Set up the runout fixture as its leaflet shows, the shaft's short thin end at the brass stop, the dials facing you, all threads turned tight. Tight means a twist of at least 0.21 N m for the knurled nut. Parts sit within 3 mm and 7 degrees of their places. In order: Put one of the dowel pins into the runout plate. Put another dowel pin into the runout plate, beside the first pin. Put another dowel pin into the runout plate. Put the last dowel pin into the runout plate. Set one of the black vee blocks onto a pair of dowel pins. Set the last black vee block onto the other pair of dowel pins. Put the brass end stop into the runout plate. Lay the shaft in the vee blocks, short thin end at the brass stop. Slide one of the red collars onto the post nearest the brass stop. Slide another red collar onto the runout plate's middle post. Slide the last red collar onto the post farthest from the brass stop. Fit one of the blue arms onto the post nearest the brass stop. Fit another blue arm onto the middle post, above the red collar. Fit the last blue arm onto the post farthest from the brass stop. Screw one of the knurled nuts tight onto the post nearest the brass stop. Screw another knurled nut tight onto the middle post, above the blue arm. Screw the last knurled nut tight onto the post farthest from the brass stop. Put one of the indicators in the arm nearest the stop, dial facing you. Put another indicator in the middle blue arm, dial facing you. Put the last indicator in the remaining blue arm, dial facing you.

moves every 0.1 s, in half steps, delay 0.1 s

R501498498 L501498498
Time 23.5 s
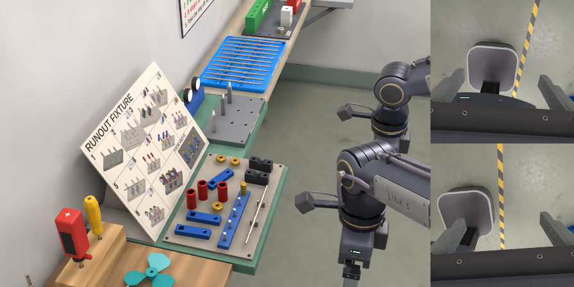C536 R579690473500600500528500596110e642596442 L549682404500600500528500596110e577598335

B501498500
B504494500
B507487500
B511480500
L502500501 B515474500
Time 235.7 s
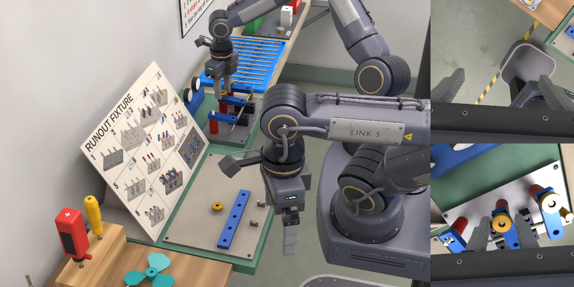C536 R497720614499600500551500586037e567625615 L520668419500600500485500599110e598613409

R502500501500382500500
R501498498502384501500e507522520
R500498500502382501500
R502498501500384500500
R502498501500382500500
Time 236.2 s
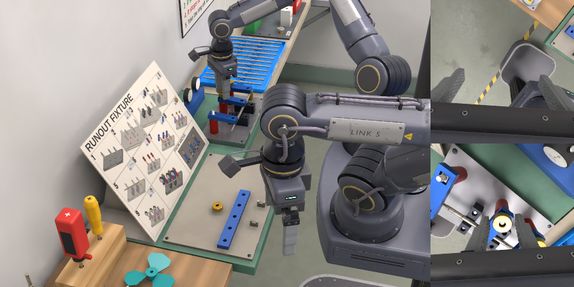C536 R497720614500600500447500585037e569631621 L521668419500600500485500599110e598613409

R503498499500384500500e506524517
R501500498500384500500
R502500501502382501500
R503498499501384503500e507524516
R503498499500382500500
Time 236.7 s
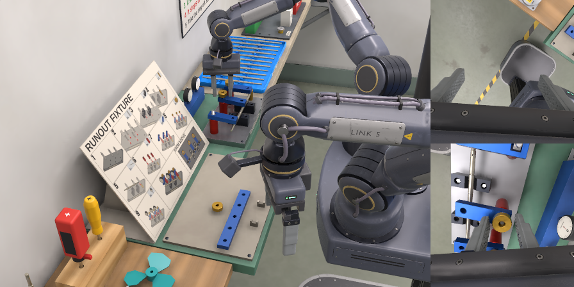C536 R496720614500600500400500492037e570637625 L520668419500600500485500599110e598613409

R502498501500384500500
R502500501500384500500e503524514
R503500499500394500463
R503500499500432500500
R501498498502474501500
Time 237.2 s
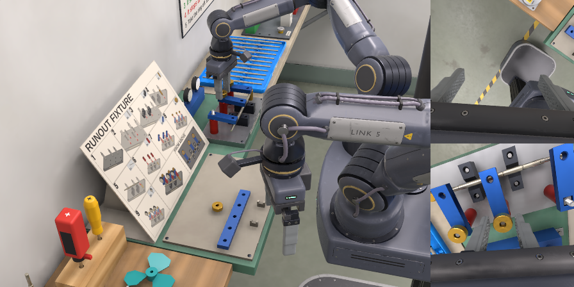C536 R497720614500600500459500409037e571643629 L521668419500600500485500599110e598613409

hold
hold
hold
R502498501500508500500
R502498501499550502500
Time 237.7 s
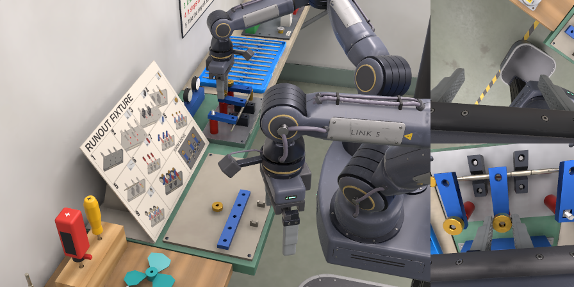C536 R497720614500600500470500405027e571643629 L521668419500600500485500599110e598613409

R502498501499594502500e500486494
R502498501498614499500
R502498501498618499500
R502498501500616500500e498480489
R502498501500616500500
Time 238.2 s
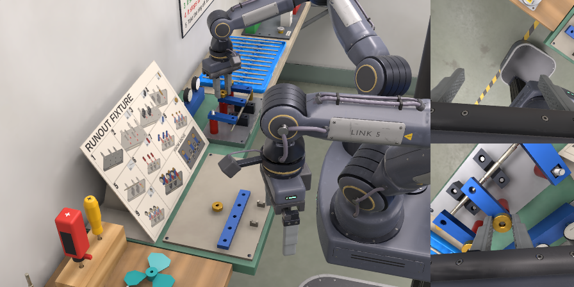C536 R497720614500600500411500454027e571639627 L521668419500600500485500599110e598613409

R502498501500614500500
R502498501500616500500
R502498501500616500500e495478485
R502498501500616500500
R502498501500618500500
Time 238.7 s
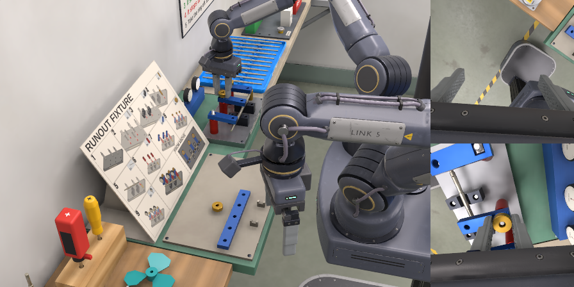C536 R497720614500600500418500557027e569633623 L521668419500600500485500599110e598613409

R502498501500618500500e494482483
R502498501500618500500
R502498501500616500500
R502498501500618500500
R502498501498616499500e491484484
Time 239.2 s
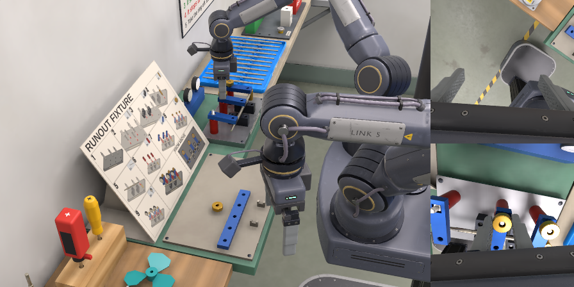C536 R497720614499600500514500599027e567627618 L521668419500600500485500599110e598613409

R502498501498616499500
R502498501500618500500
R502498501500616500500e493484480
R502498501500616500500
R502498501500616500500
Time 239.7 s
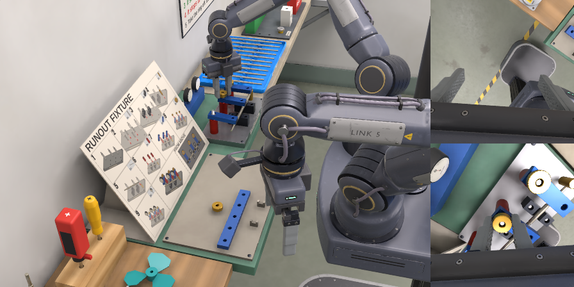C536 R497720614500600500595500533027e565623612 L521668419500600500485500599110e598613409

R502498501500616500500
R502498501500616500500e493488480
R502498501500608500510
R502498501500570500500
hold
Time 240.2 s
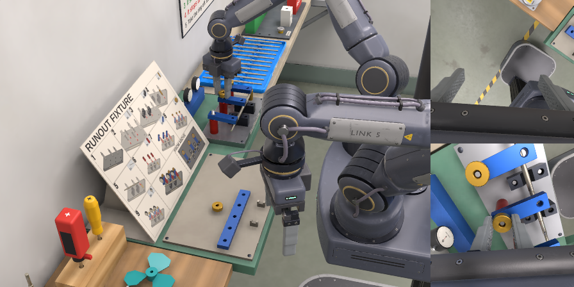C536 R496720614500600500575500433027e562619606 L521668419500600500485500599110e598613409

hold
hold
R503498499500500500500
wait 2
R503500499500452500500
R503500499500402500500
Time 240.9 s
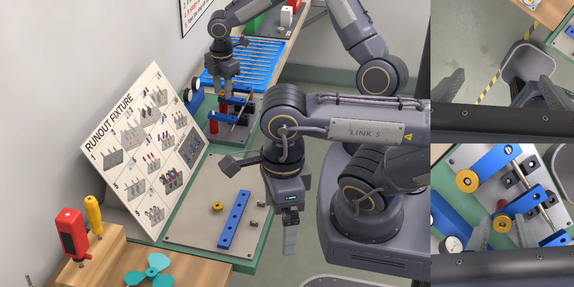C536 R497720614500600500566500425037e562618606 L520668419500600500485500599110e598613409

R502500501500382500500e511516528
R502498501502382501500
R502498501502382501500
R503498499500384500500e510518523
R503498499500384500500
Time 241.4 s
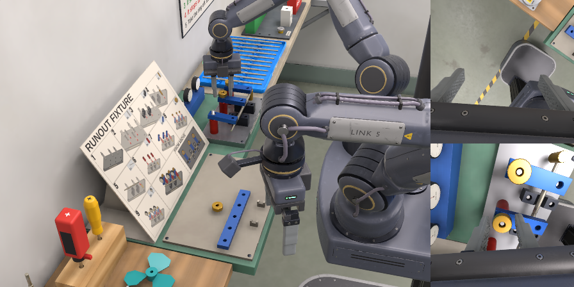C536 R497720614499600500599500517037e564622611 L521668419500600500485500599110e598613409

R502500501500384500500
R503500499500384500500e508522523
R503500499500384500500
R502498501500384500500
R500498500502384501500e507520520
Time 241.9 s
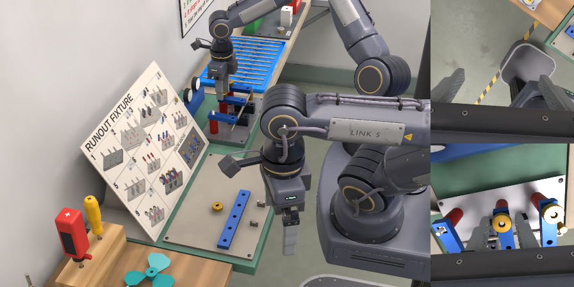C536 R497720614500600500531500595037e567627617 L520668419500600500485500599110e598613409

R501498498502384501500
R503498499500384500500
R503500499500384500500e507524520
R502500501500380500500
R502498501500384500500
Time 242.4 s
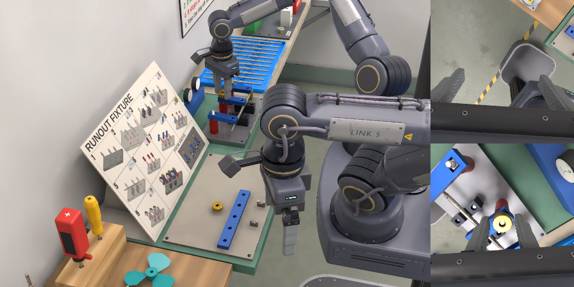C536 R497720614500600500430500571037e569633622 L521668419500600500485500599110e598613409

R501498498502382501500e506524517
R503498499502382501500
R502500501500382500500
R502498501500384500500
R503498499500384500500e505524515
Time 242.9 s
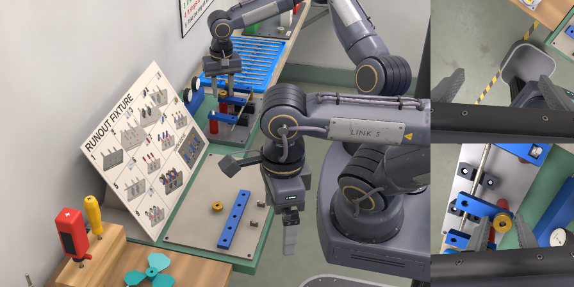C536 R497720614500600500405500470037e571639626 L521668419500600500485500599110e598613409

R503500499500382500500
R500500500499392502463
R502498501499430502500
R503498499
hold
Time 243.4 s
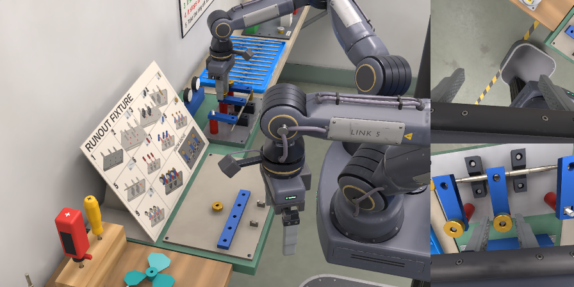C536 R497720614500600499468499405037e572643629 L521668419500600500485500599110e598613409

hold
hold
R502498501502508501500
R502498501500548500500e499496497
R502498501500592500500
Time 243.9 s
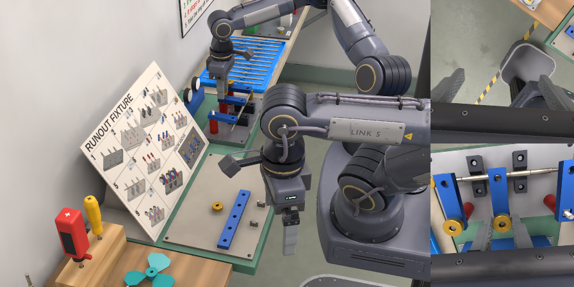C536 R497720614499600500467499405027e572643629 L521668419500600500485500599110e598613409

R502498501500612500500e495482490
R502498501500618500500
R502498501500618500500
R502498501500616500500e495478485
R502498501498618499500
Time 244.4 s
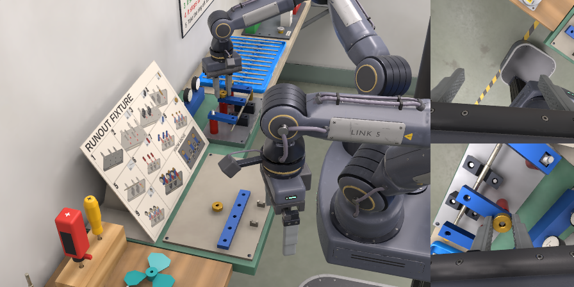C536 R497720614499600500403499474027e571638626 L521668419500600500485500599110e598613409

R502498501498616499500
R502498501500618500500e493478484
R502498501500618500500
R502498501500618500500
R502498501500616500500e492480482
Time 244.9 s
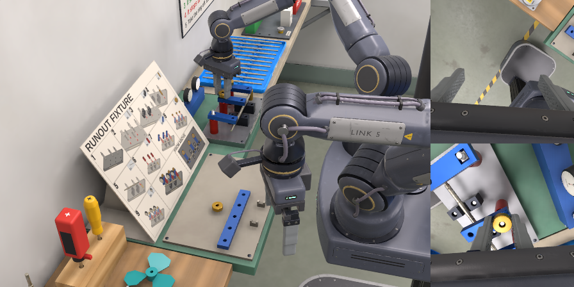C536 R496720614499600500433500574027e569632622 L521668419500600500485500599110e598613409

R502498501498618499500
R504498501498616499500
R502498501498618499500e492482482
R502498501500616500500
R503498499500618500500
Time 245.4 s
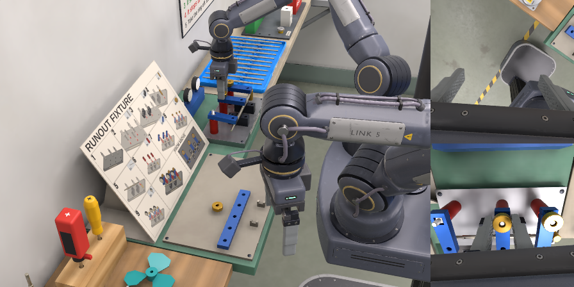C536 R496720614499600500535500594027e567627617 L520668419500600500485500599110e598613409

R503498499500618500500e493484480
R503498499500616500500
R503498499498618499500
R503500499498616499500
R502500501500616500500
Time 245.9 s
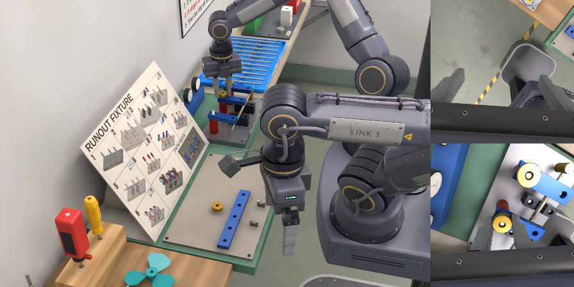C536 R497720614500600500599500512027e564622611 L520668419500600500485500599110e598613409

R502498501500620500500e491486479
R502498501500612500500
R502498501500572500500
hold
hold
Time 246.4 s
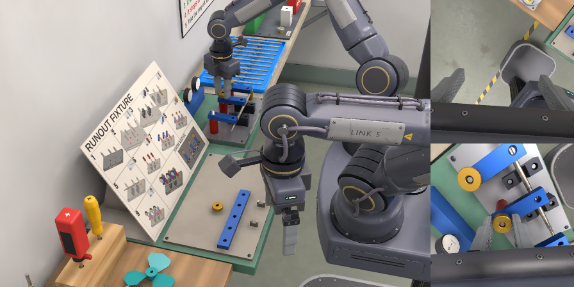C536 R497720614500600500568500427028e562619606 L521668419500600500485500599110e598613409

hold
R502498501502520501500
R502498501502536501500
R501498498499528502500
hold
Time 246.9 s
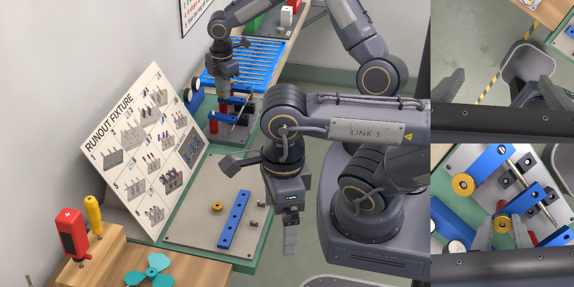C536 R497720614500600500557500418027e561618605 L521668419500600500485500599110e598613409

R502498501500502500500
hold
hold
hold
R502498501500500500511
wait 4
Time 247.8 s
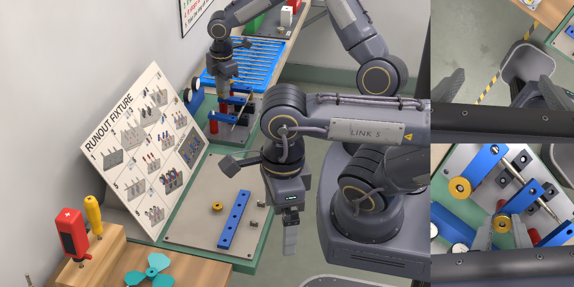C536 R497720614500600500553500415031e561618604 L520668419500600500485500599110e598613409

hold
R503496499
R503486499
R501474496
R501462487500494500500
R501458475500486500509
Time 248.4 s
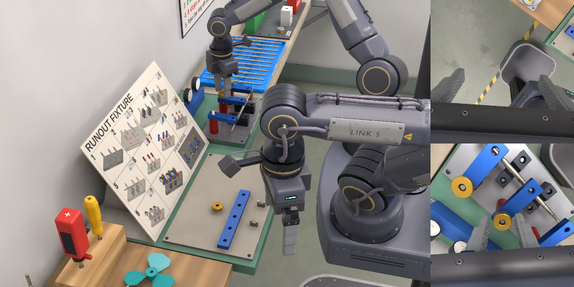C536 R497718614500600500553500415037e562617604 L520668419500600500485500599110e598613409

R501474458500474500500e511488494
R501492438500462500500e502494494
R499506420500450500500
R497510402500440500500
R500512395500436500500
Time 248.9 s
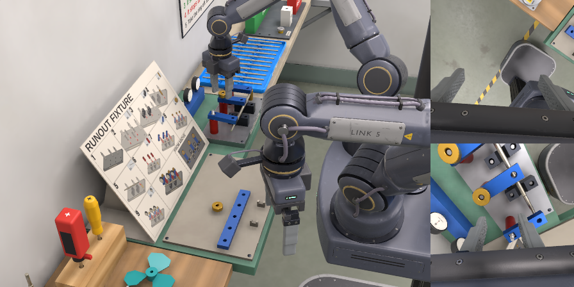C536 R496713600500600500575500434046e563614601 L521668419500600500485500599110e598613409

R499512392500434500500
R499512392500434500500e470510484
R497512392500432500500
R498512394500434500500
R498512394498436499500
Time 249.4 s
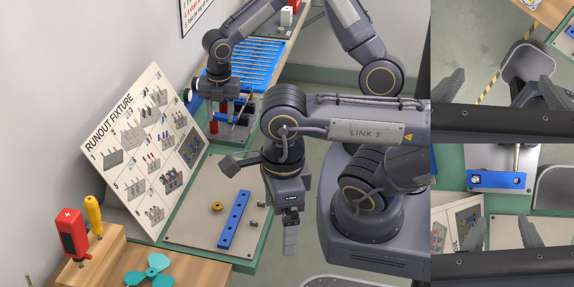C536 R494716572500600501599500490046e556615596 L520668419500600500485500599110e598613409

R499512392498434499500
R498510394499436502500e455522467
R498510394499434502500e452526464
R498512394500434500500e450528457
R498512394500434500500e450530451
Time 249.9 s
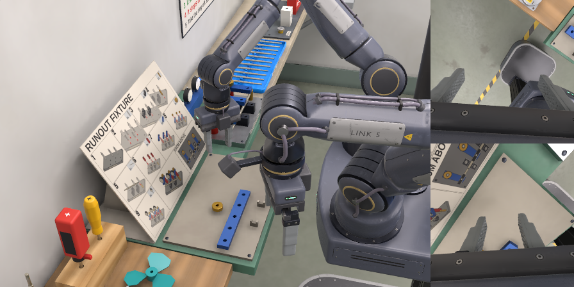C536 R493720543500600500587500549046e543620587 L520668419500600500485500599110e598613409

R499512397500436500500e454532448
R499510403499440502500e458532447
R498512411499446502500
R500524429500456500500
R502534445498466499500
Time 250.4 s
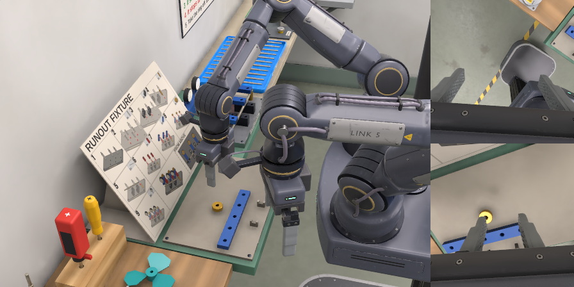C536 R491723516499600500546500589046e531629573 L520668419500600500485500599110e598613409

R501534470497482501500
R502528490499494502500
R502514501
R502504501500500500500
hold
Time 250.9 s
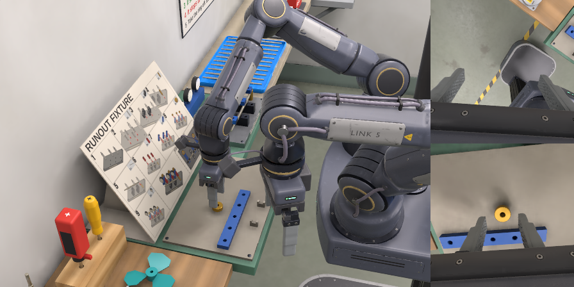C536 R491731508500600500530500595046e526635567 L520668419500600500485500599110e598613409

hold
hold
hold
R503498503
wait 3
R504508501
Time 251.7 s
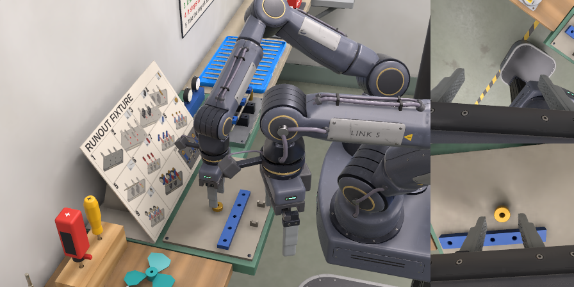C536 R491731508500600500530500595046e526635567 L520668419500600500485500599110e598613409

R504518501
R504526501
R502530501
R502526501
R502518501
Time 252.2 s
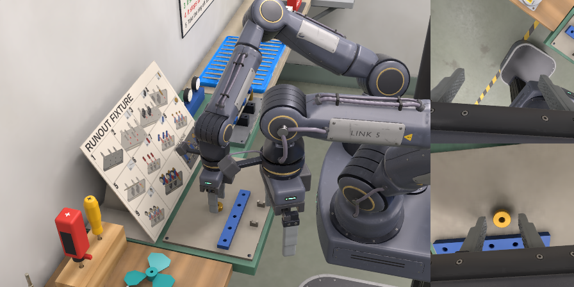C536 R491737508500600500530500595046e525637566 L520668419500600500485500599110e598613409

R502508501
hold
hold
R501498503498500499460
R501498503498500499460
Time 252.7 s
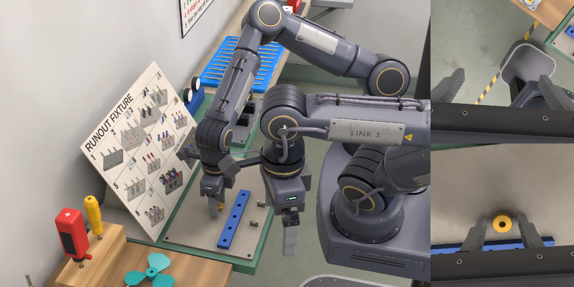C536 R491739508500600500530500595046e524638565 L520668419500600500485500599110e598613409

R502498501500500500460
hold
R502500501500500500468
hold
hold
hold
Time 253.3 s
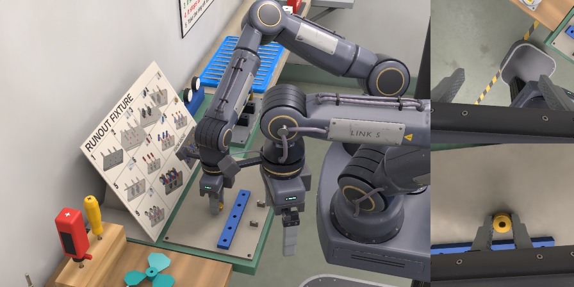C536 R491739508500600500530500595027e524639565 L520668419500600500485500599110e598613409

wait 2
R503488503500498500500e502500507
R502474507500494500500e506492513
R501462520499478502500e511486526
R501460535500460500500
R499466551500440500500
R498472566500424500500
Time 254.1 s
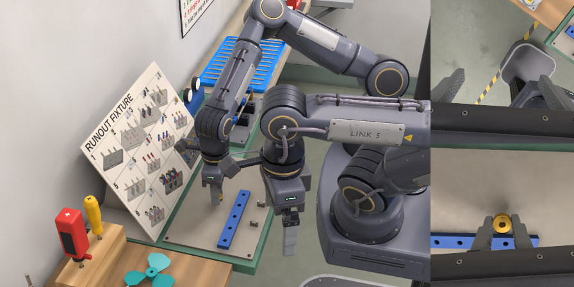C536 R491733512500600500515500599027e526636571 L520668419500600500485500599110e598613409

R500478573500416500500e517504571
R500478577500410500500e521506573
R497476580500408500500e526506570
R498476577500410500500e528506565
R497476578500408500500e533506564
